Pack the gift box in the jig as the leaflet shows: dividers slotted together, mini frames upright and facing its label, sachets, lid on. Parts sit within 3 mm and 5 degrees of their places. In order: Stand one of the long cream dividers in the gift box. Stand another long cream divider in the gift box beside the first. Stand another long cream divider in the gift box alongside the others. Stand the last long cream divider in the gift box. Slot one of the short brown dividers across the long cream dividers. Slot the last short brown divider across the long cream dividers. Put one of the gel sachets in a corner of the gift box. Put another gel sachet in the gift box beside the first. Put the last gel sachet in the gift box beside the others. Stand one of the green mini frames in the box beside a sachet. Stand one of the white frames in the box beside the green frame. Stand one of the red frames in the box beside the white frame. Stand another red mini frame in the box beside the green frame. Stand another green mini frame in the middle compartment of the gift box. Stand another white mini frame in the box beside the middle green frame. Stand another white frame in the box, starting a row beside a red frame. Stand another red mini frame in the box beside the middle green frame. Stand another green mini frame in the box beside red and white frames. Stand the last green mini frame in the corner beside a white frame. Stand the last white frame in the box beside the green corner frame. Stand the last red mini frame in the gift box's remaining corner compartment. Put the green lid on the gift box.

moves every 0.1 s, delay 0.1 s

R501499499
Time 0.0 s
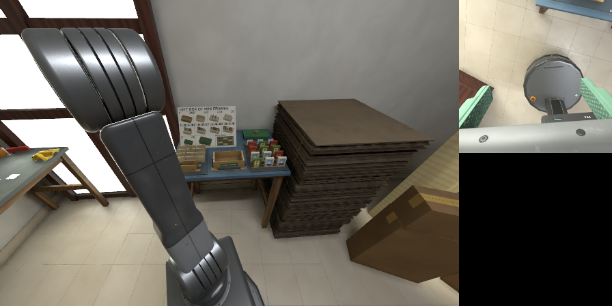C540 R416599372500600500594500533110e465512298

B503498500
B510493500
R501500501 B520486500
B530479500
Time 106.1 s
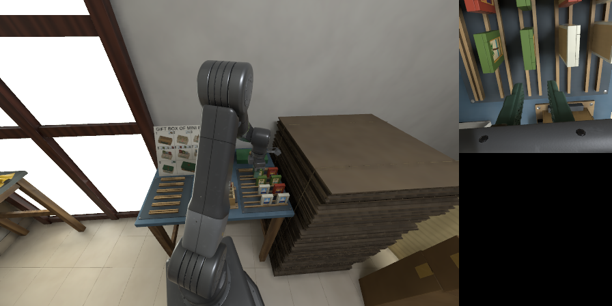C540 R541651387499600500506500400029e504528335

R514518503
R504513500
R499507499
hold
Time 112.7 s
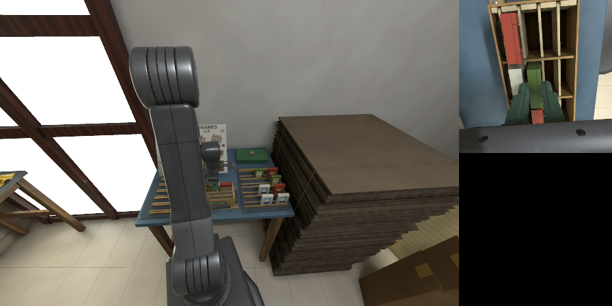C540 R483656369500600500506500400015e475518322

hold
hold
R503496500
R508488500
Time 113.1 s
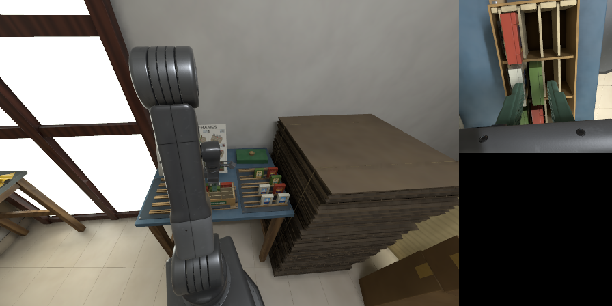C540 R484655369500600500506500400029e475518321

R520485500
R537488501
R548493503
R552496504
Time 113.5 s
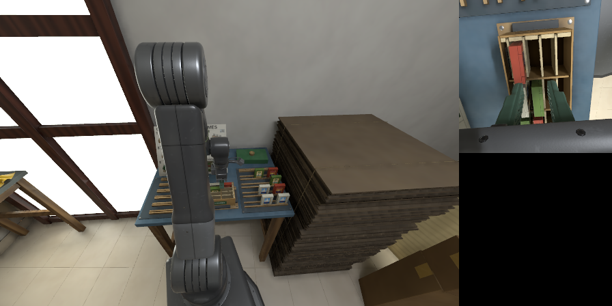C540 R498650370499600500506500400029e481517318

R553498503
R553499503
R553499503
R553499503
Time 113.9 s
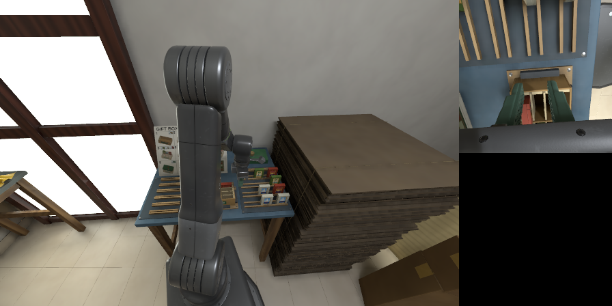C540 R521649371499600500506500400029e492518321

R553501503
R552504503
R544510502
R531517501
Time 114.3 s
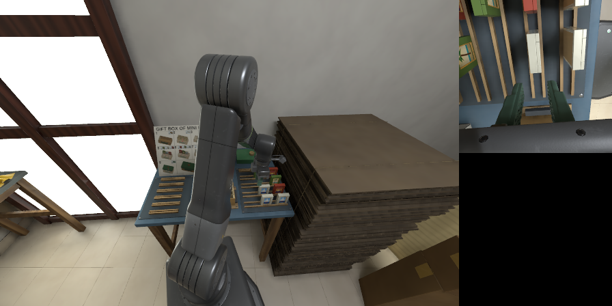C540 R542651373499600500506500400029e503523327

R517519501
R507516501
R501510499
hold
